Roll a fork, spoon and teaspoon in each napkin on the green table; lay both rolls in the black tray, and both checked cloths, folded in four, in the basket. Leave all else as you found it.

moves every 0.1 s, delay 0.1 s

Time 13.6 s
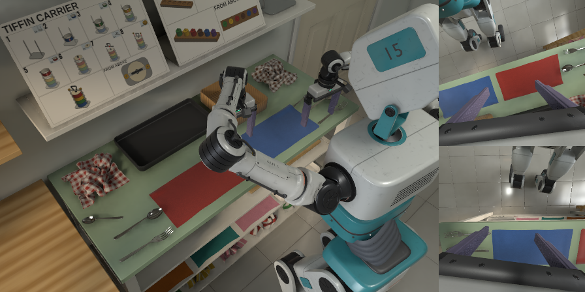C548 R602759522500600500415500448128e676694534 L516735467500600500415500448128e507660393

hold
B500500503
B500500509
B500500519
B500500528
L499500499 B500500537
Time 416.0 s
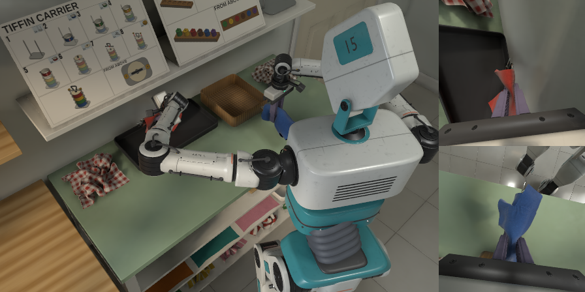C548 R562770532500600500429500430018e635702515 L439767533456573552454432557013e460703425

L489509512
L490508511
L492507509
L495505506501500501500
L497503504
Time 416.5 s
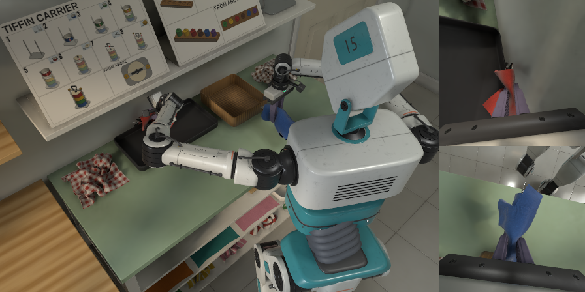C548 R562770532500600500429500430018e635702515 L433772541455571553453430554013e461704432

L499501502
hold
hold
hold
hold
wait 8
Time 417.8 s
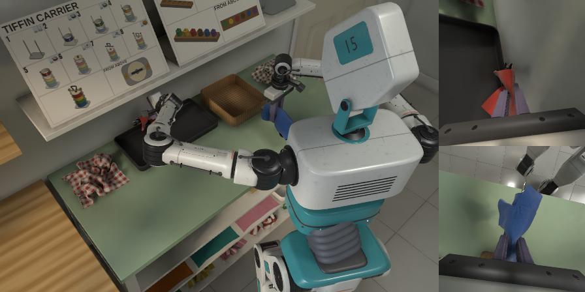C548 R562770532500600500429500430018e635702515 L432773542454571554454429553013e461704433

hold
R500499500500500500497
R500499500500500500497
R501499500500500500497
R501500500500500500497
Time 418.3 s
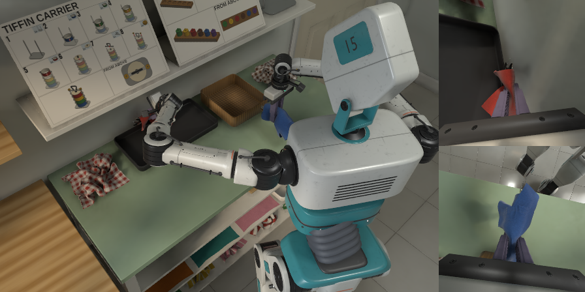C548 R562770532500600500429500430017e635702515 L432773542454571554454429553013e461704433

R500500500500500500497
hold
R500499500500500500497
R500499500500500500497
hold
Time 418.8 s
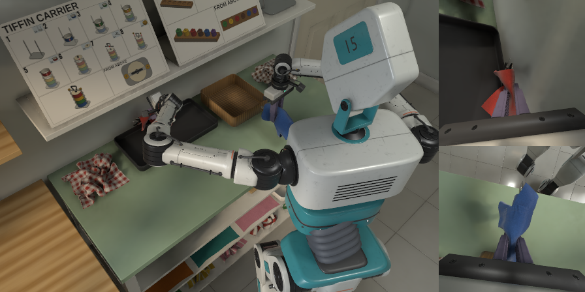C548 R562770532500600500429500430016e635702515 L432773542454571554454429553013e461705433

hold
R500500500500500500497
hold
hold
hold
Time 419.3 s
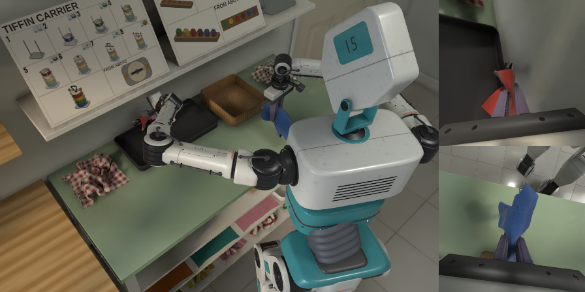C548 R562770532500600500429500430016e635702515 L432773542454571554454429553013e461704433

hold
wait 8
R500499499500500500497
hold
hold
hold
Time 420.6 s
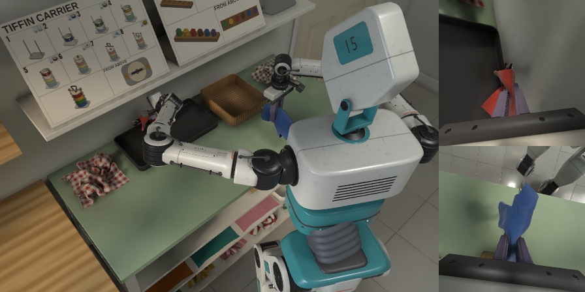C548 R562770532500600500429500430016e635702515 L432773542454571554454429553013e461704433

hold
L501498498
L503495496
L506491494499500499500
L507489492
L509489490499500499500
L511492487498500498500
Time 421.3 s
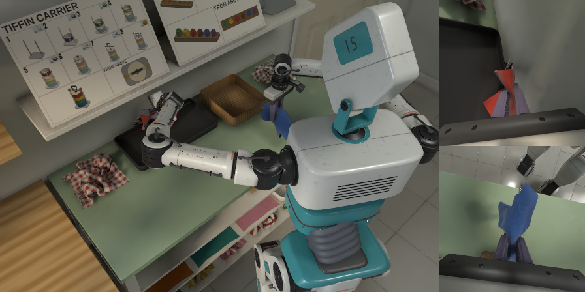C548 R562770532500600500429500430016e635702514 L435770539455572553453430554013e461704430

L512497486496500497500
L512501485495500496500
L513504486495500496500
R500500500500500501497 L512506486495500496500
L510508488495500496500
